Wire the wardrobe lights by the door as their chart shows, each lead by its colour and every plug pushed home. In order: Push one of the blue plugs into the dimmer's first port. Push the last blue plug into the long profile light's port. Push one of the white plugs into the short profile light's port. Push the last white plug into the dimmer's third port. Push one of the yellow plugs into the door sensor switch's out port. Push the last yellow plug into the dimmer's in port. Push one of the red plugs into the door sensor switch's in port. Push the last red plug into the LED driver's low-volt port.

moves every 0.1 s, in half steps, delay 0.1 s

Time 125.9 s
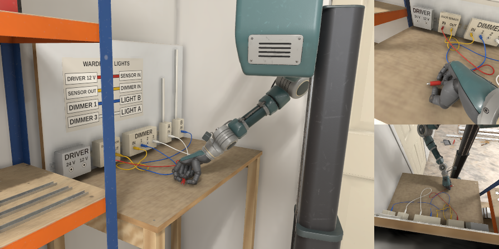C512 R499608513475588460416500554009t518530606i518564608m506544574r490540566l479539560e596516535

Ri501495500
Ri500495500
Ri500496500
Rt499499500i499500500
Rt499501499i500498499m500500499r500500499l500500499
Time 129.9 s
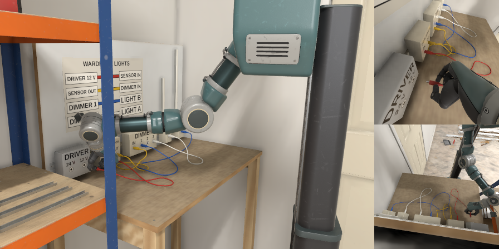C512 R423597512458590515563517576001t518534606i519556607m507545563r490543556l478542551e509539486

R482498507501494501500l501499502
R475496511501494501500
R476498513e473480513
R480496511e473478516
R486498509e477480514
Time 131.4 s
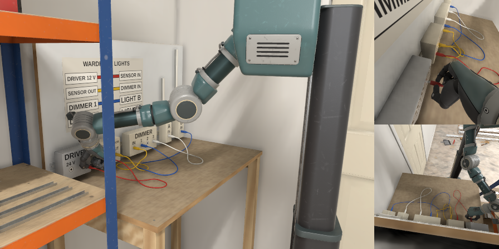C512 R414597516457589514561517578001t517535606i519556608m507545564r490543557l478542552e500532489

R499498501t504524484i505478483m500500501l500499501
R496498501t505527481i506475480m499500500l500499500
R493498504500502500500t505527481m500500499r499501499
R489496506i506475479l500501499e477476506
R485496510500504500500m500500499e470470507
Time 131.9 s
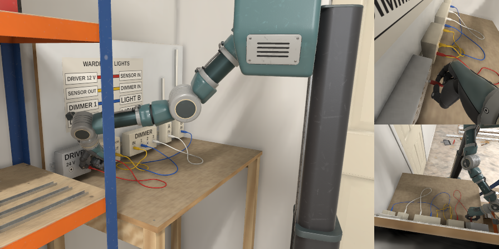C512 R413598516458590514561517577000t517536606i518557608m506545564r490543556l478541552e498530489

R480496514e466466503
R477496517501504501500e465464499
R479496516e469468500
hold
R486496509
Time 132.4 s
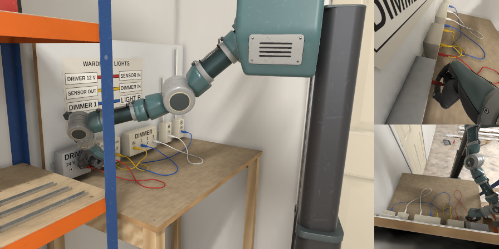C512 R412598517458590515563516576000t514537605i519557608m506545563r489543556l478542551e493525490

hold
hold
R492496506
R501496501499496501500
R507496499
R507496499500498500500t507526481i506474479m500500499
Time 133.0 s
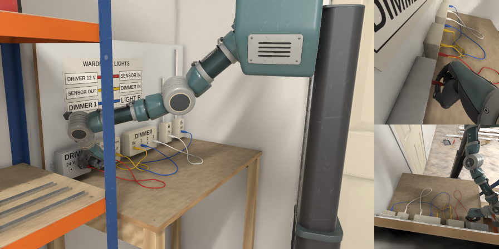C512 R412598517457589514562518576000t514537605i519557608m506545563r489543556l478542551e496528491

hold
hold
R501498499t507525481i506475480
R497500500t506517490i504483488m500499504r500500502l501499502
Rt504502499i501499497m500499506r501498507l501499503
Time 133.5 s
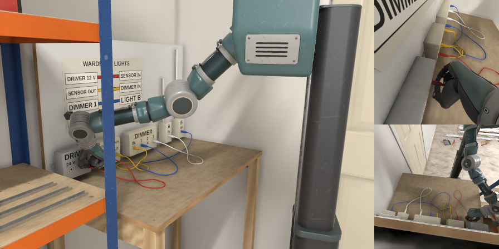C512 R412598518458589514562517577000t514537605i519557608m506545562r489543556l478542551e496528491

Rt503492501i499508500m500497509r501497508l501498507
Rt503490501i499510500m500500509l501498506
R501496499t502490502i498510501r500499504
R510484493t501496501i499504501l500499502
R520474489
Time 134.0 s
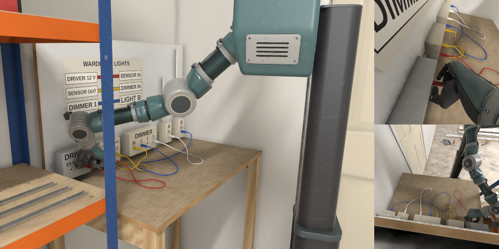C512 R412597518458589514562517577014t518527607i517567608m506543574r490540565l479539559e497528492

R530464481t499501499i500498500l500500501
R539458474t499501499
R551452469
R558450464
R558452464
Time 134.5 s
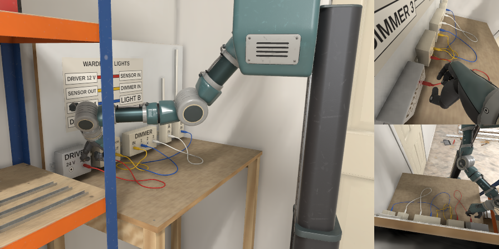C512 R422586511457589514562518577012t517528606i517566608m506544574r490540566l479539560e509537495

R551458466
R542468471
R534476477
R520484486
Re501498507
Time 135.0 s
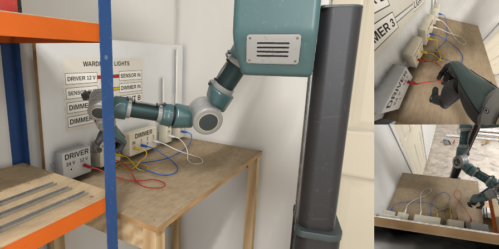C512 R432578505457589514562518577012t517528606i517566608m506544574r490540566l479539560e517542495

hold
hold
hold
hold
hold
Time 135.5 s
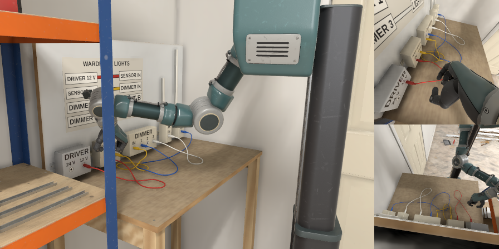C512 R432578505457589514562517577012t517528606i517566608m506544574r490540566l479539560e516541496

hold
hold
hold
hold
hold
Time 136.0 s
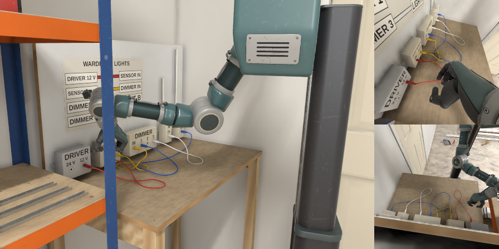C512 R432578505457589514562517577012t517528606i517566608m506544574r490540566l479539560e516541496

done
